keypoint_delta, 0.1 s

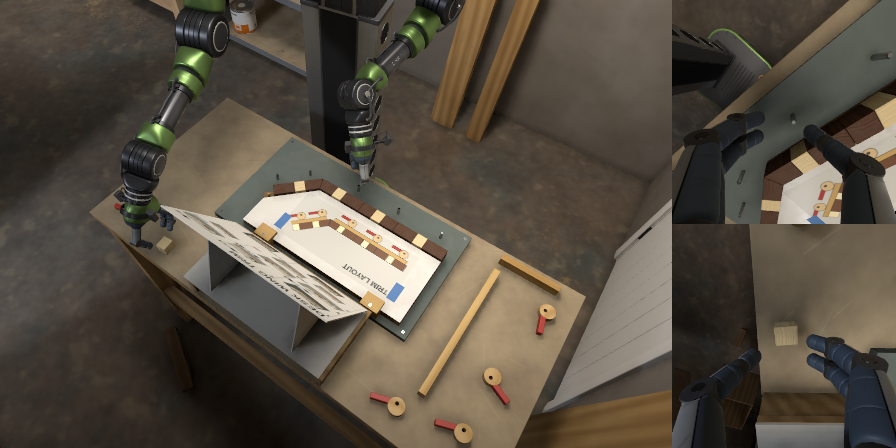R -468 1012 604, 0 100 0, 49 0 87, 49, tips 0 -34 145, 12 33 147, -12 33 147. L 61 1010 801, 1 100 1, 18 1 -98, 43, tips 0 30 145, 12 -29 146, -12 -30 146. Base. Camera 1094, -1 85 53, 100 1 0

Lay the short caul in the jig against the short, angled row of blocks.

R501523505500499504496499496t500500500i500500500m500500500 L486500449512500510487501487t500495500i500504500m500505500 B500500500
